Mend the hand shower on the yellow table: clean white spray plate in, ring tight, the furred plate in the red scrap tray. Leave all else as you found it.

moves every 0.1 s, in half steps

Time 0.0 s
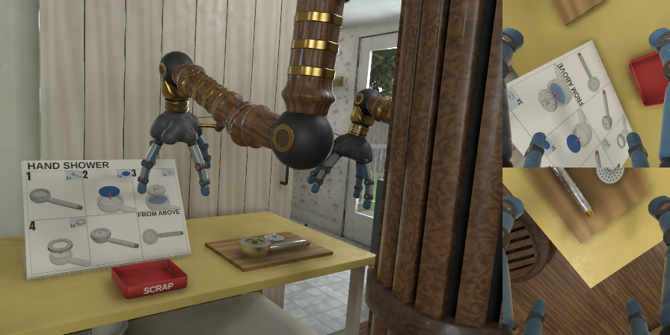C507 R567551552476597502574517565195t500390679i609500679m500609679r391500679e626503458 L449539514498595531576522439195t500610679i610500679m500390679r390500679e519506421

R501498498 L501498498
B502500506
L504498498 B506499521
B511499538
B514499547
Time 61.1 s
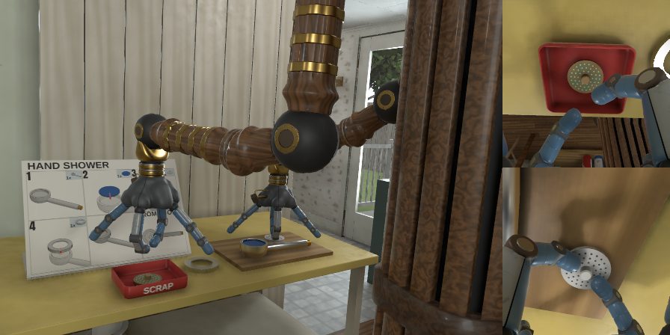C507 R521596570500600500497500600026t500477663i646500657m500522663r355500659e587484500 L440580479500600500519500598026t500523663i645500658m500477662r354500657e519506410

hold
Lm500500501
Lt500509507i496500504m500491507r504500504
Lt500530516i485500511m500466518r515500511
Lt500558519i472500518m500442519r527500518
Lt500567511i468500518m500426510r531500518
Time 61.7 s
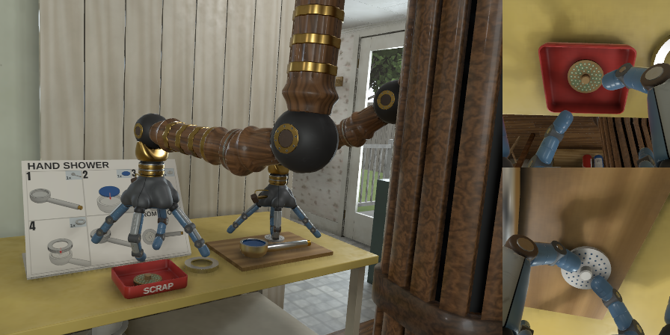C507 R522596570500600500497500600026t500477663i646500657m500522663r355500659e587484500 L440580479500600499519500598084t500552679i633500667m500448679r367500668e519506410

Lt500556500m500446500r523500511
Lt500533495m500466495
hold
hold
Lt500503500i499500500
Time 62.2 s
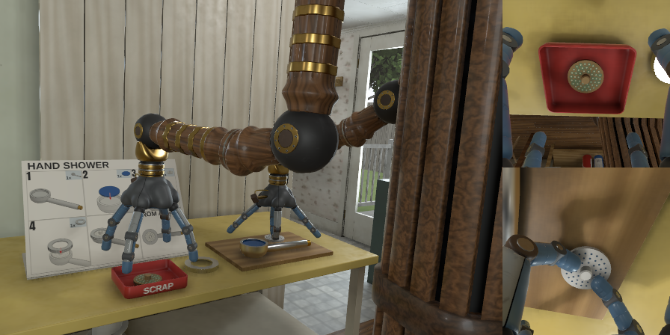C507 R521596570500600500497500600026t500477663i646500657m500522663r355500659e587484500 L440580479500600500519500598195t500609679i611500679m500391679r390500679e519506410

Rt500502500m500498500 L503498500t500495501i497500500m500502500r503500500
Rt500505500m500495500 L507498508t500485500i492500500m500508500r508500500
Rt500505500m500495500 L512498514t500487500i488500500m500511500r512500500
Rt500505500m500495500 L517498520t500491499i488500500m500511499r512500500
Rt500505500m500495500 L520498525t500495500i489500500m500510500r512500500
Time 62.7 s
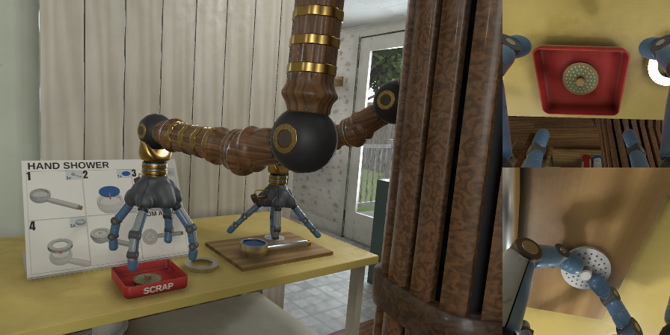C507 R521596570500600500497500600016t500482663i646500657m500518663r355500659e587484500 L442580482500600499519501598175t500596679i598500679m500402679r402500679e519506411

Rt500505500m500495500 L521498530t500496500i489500500m500511500r512500500
Rt500501499m500499499 L522498531t500496500i489500500m500512500r512500500
Rt500502497i497500502m500496496r501500500 L522498531t500495500i489500500m500511500r512500500
Rt500503497i493500506m500495495r505500504 L522498531501502502500t500493500i489500500m500511500r512500500
R503492497i492500506r507500506 L521498527t500492500i488500500m500512500r512500500
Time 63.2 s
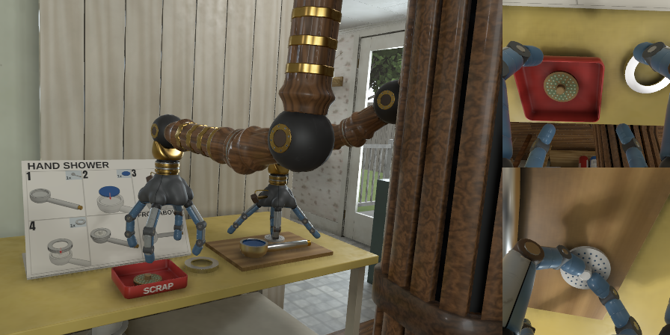C507 R522596570500600500497500600012t500484662i643500659m500516663r359500662e587484500 L448580491499600500519500598151t500588679i582500679m500418679r420500679e518506413

R503484497i492500506m500495497r506500505 L518498521t500491500i488500500m500512500r512500500
R503478497i492500506r504500503 L516498518t500491500i488500500m500512500r512500500
R503474497i492500505 L512498514t500491500i489500500m500511500r505500500
R503462497i492500505r503500502 L508498506t500491500i495500500m500505500r505500500
R499448493i492500505 L504498502t500491500i496500500m500504500r503500500
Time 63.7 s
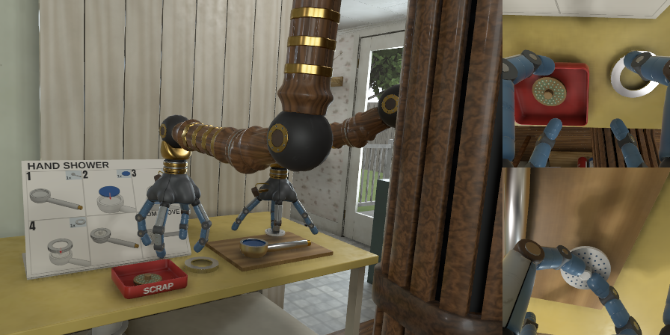C507 R522589570500600500497500600011t500484663i631500668m500516662r367500668e590487497 L451580496499600500519500598121t500575679i566500679m500434679r433500679e518506415

R490438474r502500501 Lt500489500m500502500
R481438453i495500503r503500502 Lt500499499i494500499m500506499r505500499
R475458432499498498500i494500503r503500502 Lt500499500i499500500m500501500r501500500
R466478415499496498500i495500503r504500502 Lt500499500i499500500m500501500r501500500
R461492409500494500500 Lt500494500i496500500m500504500r504500500
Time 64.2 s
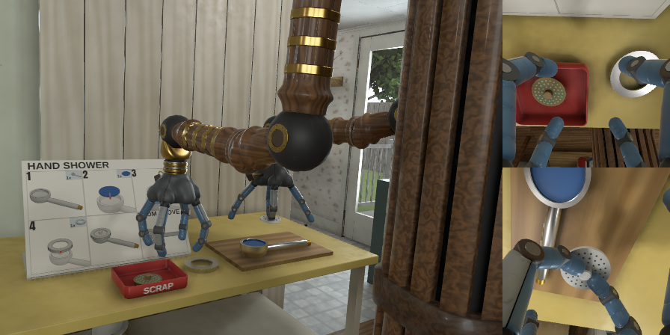C507 R515577556500600500496500600011t500485663i622500673m500516662r371500671e593492486 L451580496499600500519500598111t500568679i563500679m500437679r437500679e517506415

R462496411500494500500 Lt500499500i501500500m500499500r499500500
R466496415t500503498r504500502 Lt500498500r499500500
R470496423497496500500r505500503
R476496439497494500500
R483498456
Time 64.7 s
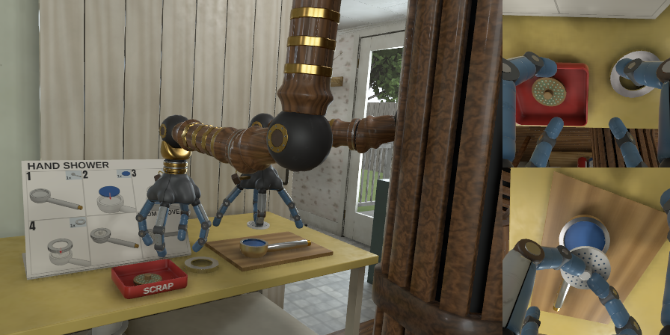C507 R506576534500600500491500600011t500485663i621500674m500516662r377500674e593495478 L451580496499600500519500598108t500564679i563500679m500437679r437500679e517506415

R492500475
R499498490
hold
hold
R501514502
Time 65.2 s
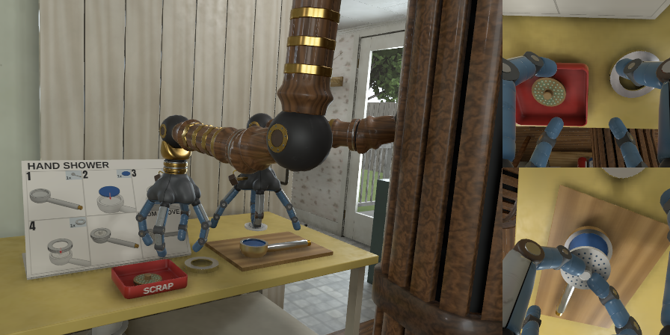C507 R504576531500600500491500600011t500485663i621500674m500516662r378500675e593495477 L451580496499600500519500598108t500564679i564500679m500437679r437500679e517506415

R500530503
R500538503
R500538503
R501530502
R503520497
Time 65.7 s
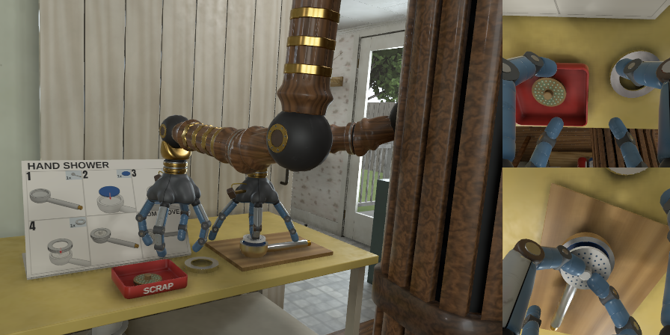C507 R504586532501600499491501600011t500485663i621500674m500516662r378500675e591493479 L451580496499600500519500598108t500564679i564500679m500437679r437500679e517506415

R503512497
R503508497
R502506499
R502506499
R503504500
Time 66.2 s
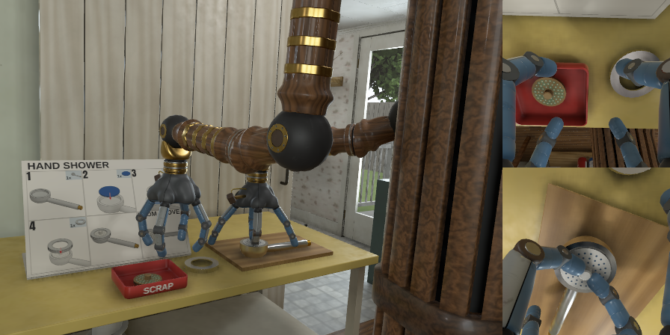C507 R504589532500600500491500600011t500485662i621500674m500516662r378500675e590493479 L451580496499600500519500598108t500564679i564500679m500437679r437500679e517506415

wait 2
Rm500497499
Rt500501500m500499500 L503498500500502500500
Rt500499500m500501500
Rt500498500 L502498499500500500500
Rt500498500m500502500
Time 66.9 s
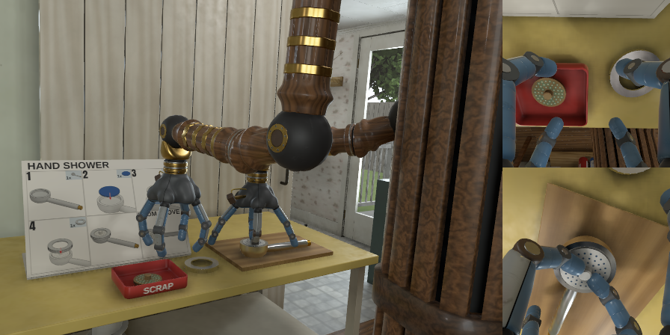C507 R504589532500600500491500600013t500483662i621500674m500516662r378500675e590493479 L451580496500600500520500598108t500564679i564500679m500437679r437500679e517506415

R503498497t500497500m500503500
R503480497t500493500i505500498m500507500r496500498
R504462499t500489500i514500492m500513500r486500491
R506448500500500503500i516500490m500509501r484500490
R510440502500504506500t500495501i515500490r485500490 L507498502
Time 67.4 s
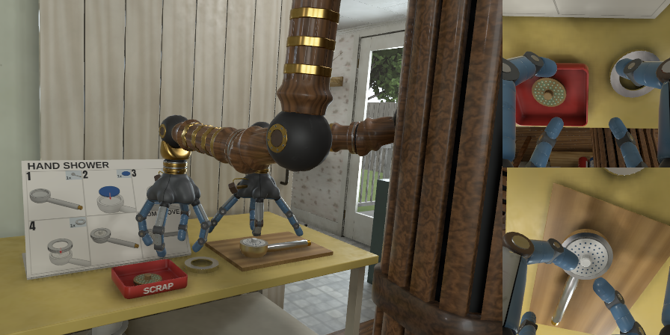C507 R504580532498600500491500600035t500472662i634500667m500527662r364500666e593495478 L451580496500600500520500598108t500564679i564500679m500437679r437500679e517506415

R521444508496512514500i512500490r488500491 L523498514
R533454516494520524500i509500493r493500494 L543498531
R546468526492526531500 L561498545
R553482531489528533500i503500497r496500496 L567498550
R556494531485530534500 L559498544
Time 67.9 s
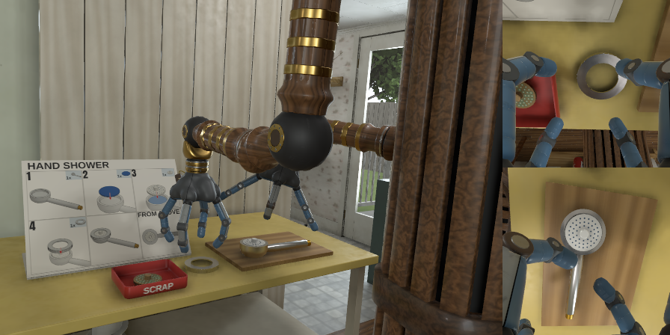C507 R514570538473596496512508599036t500472663i645500658m500528663r357500660e609501472 L465580507499600499520501598108t500564679i564500679m500436679r437500679e518506417

R557498532483530536500r496500496 L543498531
R557500532482528534500r497500497 L524498516
R556502531482526534500
R556502531481526533500
R555502529478524533500r497500497
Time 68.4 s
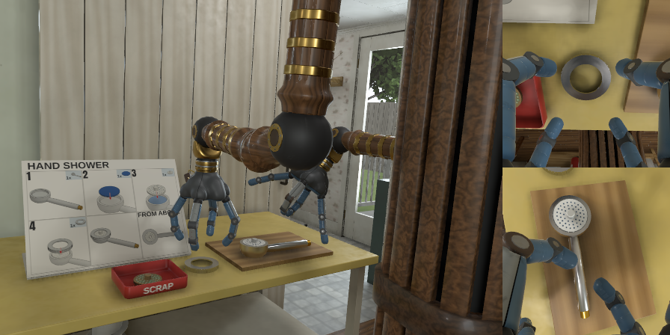C507 R528570546442581491531532589036t500472663i646500657m500528663r359500662e624504466 L469580510499600500520500598108t500564679i564500679m500436679r437500679e518506418

R551502528476522534500 L502500499500498500500
R544502526477520531500r497500497
R537502521481516524500r497500497 L502498499
R529500515488510516500r497500497
R518500505494504508500r497500497
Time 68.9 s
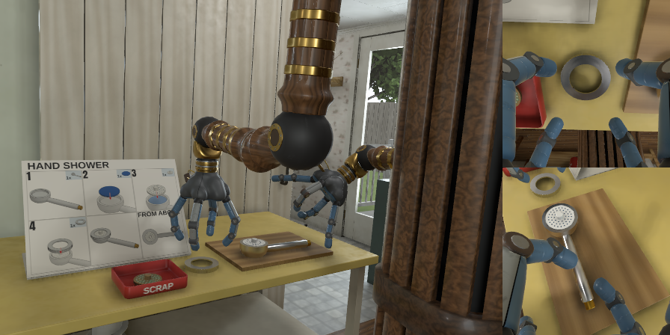C507 R537570553424564488534554577036t500472663i646500657m500528663r361500664e628505466 L469580510499600500519501598108t500564679i564500679m500436679r437500679e518506418

Rr497500497
hold
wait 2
Rr494500495
hold
hold
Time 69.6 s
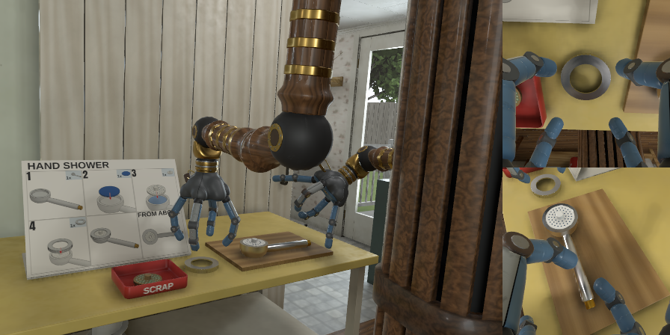C507 R537570552424564488533555577036t500472663i646500657m500528663r361500664e628505466 L469580510499600500519501598108t500564679i564500679m500436679r437500679e518506418

Rt500497503i499500502m500503503r497500498
Rt500480513i491500508m500520513r506500504
Rt500457518i477500516m500544518r518500511
Rt500435514i469500519m500571514r527500515
Rt500440504i472500515m500558505r524500512
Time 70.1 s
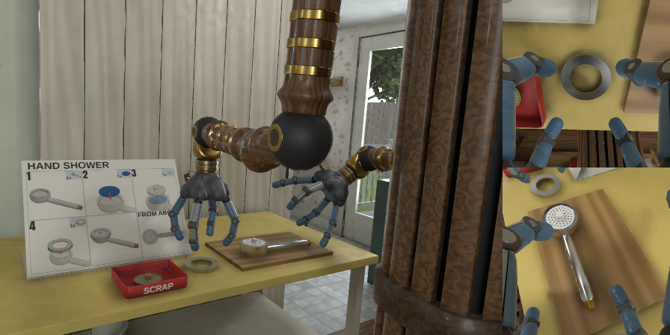C507 R537570552424564488533554577143t500418683i622500674m500581683r380500675e628505466 L469580510499600500519501598108t500564679i564500679m500436679r437500679e518506418

Rt500460497i483500507m500539497r515500506
Rt500482496m500518496
hold
hold
hold
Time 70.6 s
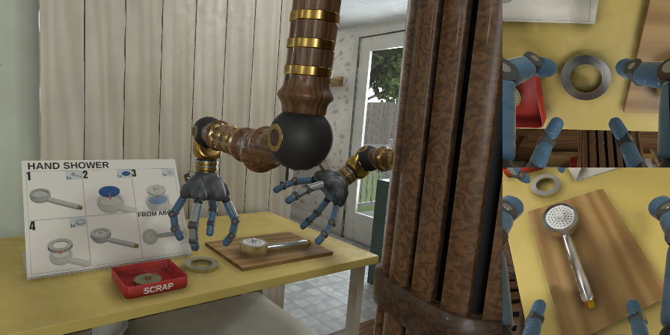C507 R537570552424564488533554577195t500390679i609500679m500610679r391500679e628505466 L469580510499600500519501598108t500564679i564500679m500436679r437500679e518506418

R499502498t500508500i495500500m500496500r504500500 L500522497
Rt500513500i490500500m500490500r510500500 L499546498
R502502499t500512500i488500500m500488500r512500500 L499558498502500499500
R502504499t500509500i488500500m500489500r511500500 L500556497
R502504499t500505500i488500500m500489500r511500500 L500544497
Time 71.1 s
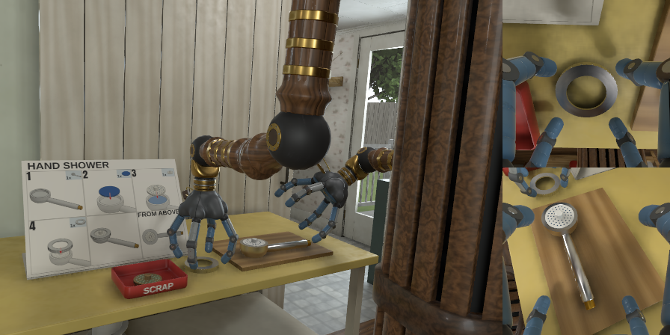C507 R537572552424564488533555577171t500405679i595500679m500596679r404500679e628505466 L468594510500600499519500598108t500564679i564500679m500436679r437500679e517506419

R502504499t500504500i488500500m500489500r511500500 L502528499
R502504499t500504500i488500500m500489500r511500500 L502514499
R502504499t500506500i488500500m500489500r511500500
R502504499t500508500i488500500m500489500r512500500
R502504499t500509500i488500500m500489500r512500500
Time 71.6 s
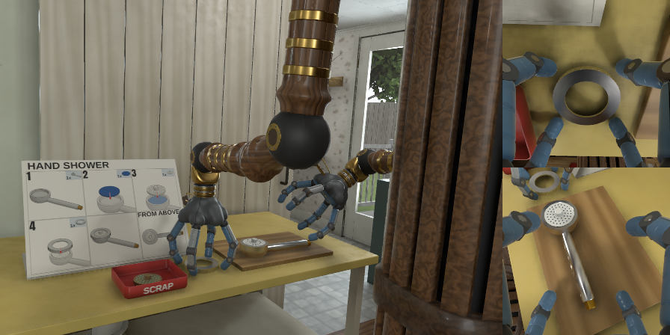C507 R537573552424564488533555577145t500414679i577500679m500579679r421500679e628505466 L468597510500600500519500598108t500564679i564500679m500436679r437500679e517505420

R502504499t500509500i488500500m500489500r512500500
R502506499t500509500i488500500m500489500r512500500
R502506499t500509500i488500500m500488500r512500500
R502504499t500509500i488500500m500488500r512500500
R500502497t500509500i488500500m500488500r512500500
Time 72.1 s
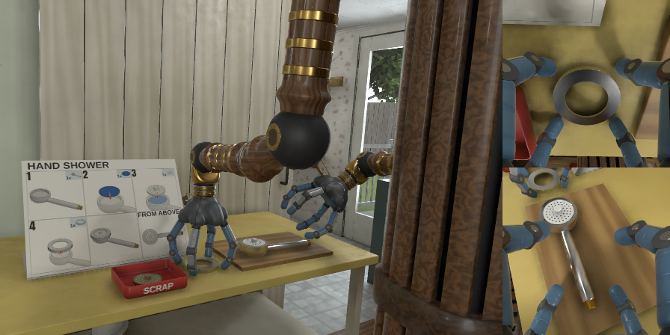C507 R537575553424564488533555577115t500428679i560500679m500563679r439500679e627505467 L468597510500600500519500598108t500564679i564500679m500436679r437500679e517505420

R500502497t500511500i488500500m500488500r512500500
R502504499t500512500i488500500m500487500r512500500
Rt500512500i488500500m500487500r513500500
R502502499t500512500i488500500m500487500r513500500
R500502497t500512500i488500500m500487500r513500500
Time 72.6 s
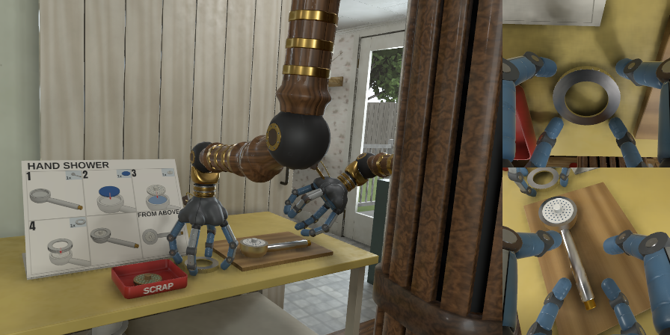C507 R537576553424564488533555577078t500446679i542500679m500544679r457500679e627505467 L468597510500600500519500598108t500564679i564500679m500436679r437500679e517505420

R500502497t500512500i488500500m500487500r513500500
R502502499t500512500i489500500m500487500r512500500
Rt500512500i494500500m500493500r506500500
Rt500513500i496500500m500495500r504500500
Rt500503500i497500499m500497499r503500499
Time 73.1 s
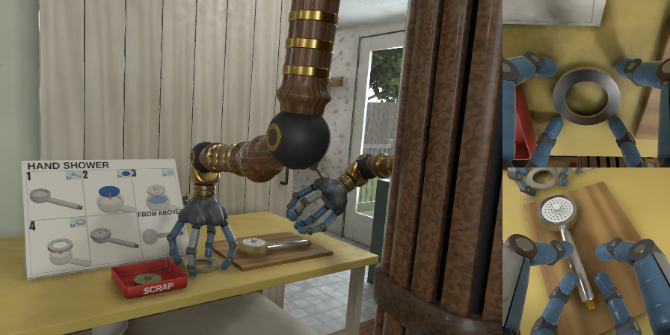C507 R537577553424564488533555577046t500465679i531500679m500531680r469500679e627504467 L468596510500600500519500598108t500564679i564500679m500436679r437500679e517505420

Rt500503498i493500497m500492497r508500497
Rt500503500i499500500m500499500r501500500
Rt500502499i499500499m500498499r501500499
Rt500504499i497500499m500496498r504500498
Rt500504498i494500497m500494497r506500497 L500500497
Rt500504499i495500498 Lm500499501
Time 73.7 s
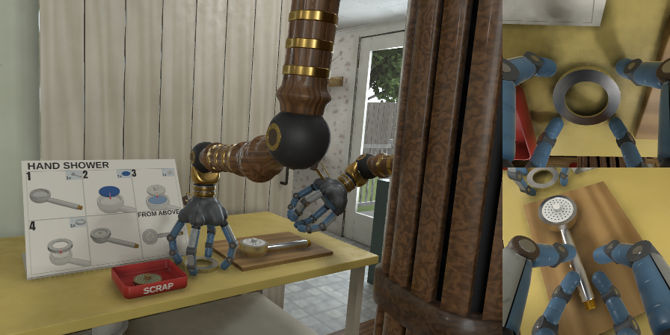C507 R537577553424564488533554577035t500469677i525500677m500524677r476500676e627504467 L468597510500600500519500598108t500564679i564500679m500437679r437500679e517505420

hold
hold
Rt500498502i507500503m500507503r493500503
R502512496500502500500t500498501i505500502m500505502r495500502 Lt500494500i495500500m500506500r505500500
R505536490500506500500t500501500i499500500m500499500r500501500 L502500499500502500500t500489500i489500500m500511500r511500500
R504550489502506499500t500501500i503500501m500504501r496500501 Lt500488500i488500500m500512500r512500500
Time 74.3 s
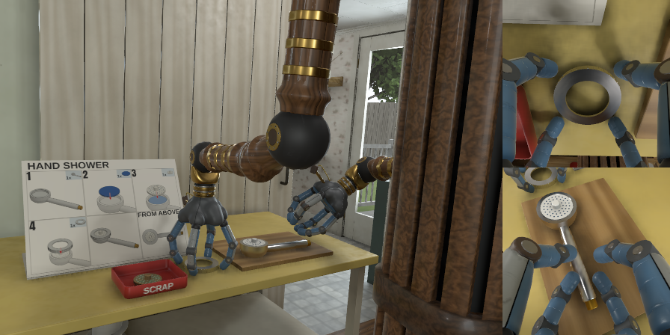C507 R537581552424564489535555576036t500470678i526500677m500526678r474500677e628505467 L468596510500600499520501598099t500559679i560500679m500440679r440500679e517505420

R503548492502506499500t500501501 Lt500489500i488500500m500512500r512500500
R503538497r496500502 Lt500498499i497500499m500504499r503500499
R503526497m500502501 Lt500495498i493500498m500509497r508500498
R502514499 Lt500490496i487500495m500516494r515501495
Lt500488496i485500495m500517494r517501495
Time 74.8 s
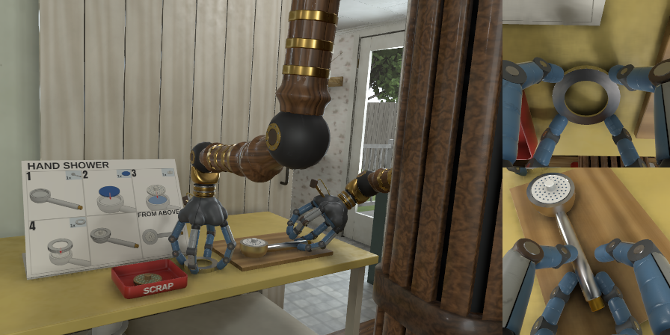C507 R538590551424564491537554576039t500471679i529500678m502530679r470499679e627504468 L468597510500600499520501598085t500552678i552500678m500447678r447500678e517505420

Rm498500500 L502490499t500489497m500516495
L502474499500498500500i486500496
Rm497499500 L502454499r515500496
Rr501502500 L502436499500500500500
L512426505
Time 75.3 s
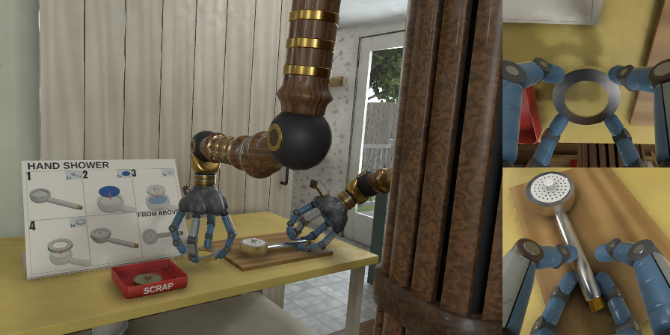C507 R538590551424564491537554576040t500471679i529500678m501530679r470499679e627504468 L468587510500600500519500598084t500552678i552500678m500448678r447500678e518506418

L530426516
L552446529
L574476542
Rm497498499r501502499 L585498548
Rm496498499 L583504550
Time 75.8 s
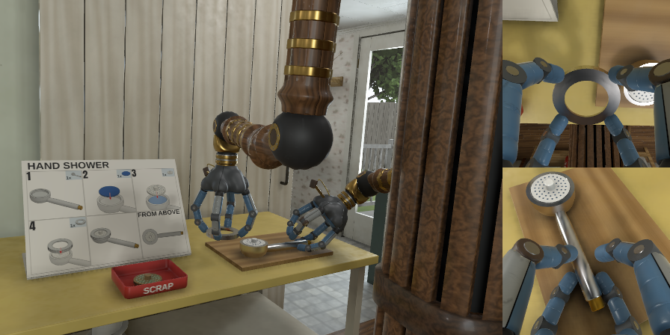C507 R538590551424564491537554576040t500471679i529500678m501530679r470499679e627504468 L484576519500600500519500598084t500552678i552500678m500448678r447500678e518505421

L579504548
Rr502503500 L574504542
L561504534
Rm496498499 L549502526m499515496
Rr502503499 L532502515
